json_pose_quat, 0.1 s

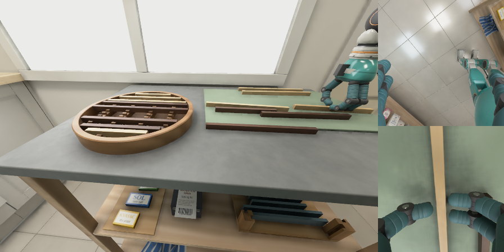R 99 -678 19, 0 0 -100, -57 82 0, 18, tips 0 -18 130, 12 17 130, -12 17 130. L 321 403 312, 0 -1 -100, 0 -100 1, 126, tips 0 75 145, 12 -74 147, -12 -74 147. Base. Head -46 33. Camera 170 -64 196, 59 -61 -54, -72 -70 0
{"right": {"position": [0.099, -0.678, 0.019], "rotation": [0.001, 0.302, -0.953, -0.001], "gripper": 0.018, "thumb": [0.000, -0.018, 0.130], "index": [0.012, 0.017, 0.130], "middle": [-0.012, 0.017, 0.130]}, "left": {"position": [0.321, 0.403, 0.312], "rotation": [0.003, 1.000, 0.001, -0.001], "gripper": 0.126, "thumb": [0.000, 0.075, 0.145], "index": [0.012, -0.074, 0.147], "middle": [-0.012, -0.074, 0.147]}, "base": [0.000, 0.000, 0.000], "head": [-0.800, 0.567]}

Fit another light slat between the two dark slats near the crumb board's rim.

{"right": {"position": [0.098, -0.678, 0.019], "gripper": 0.015, "thumb": [0.000, -0.015, 0.129], "index": [0.012, 0.016, 0.130], "middle": [-0.012, 0.016, 0.130]}, "head": [-0.799, 0.567]}
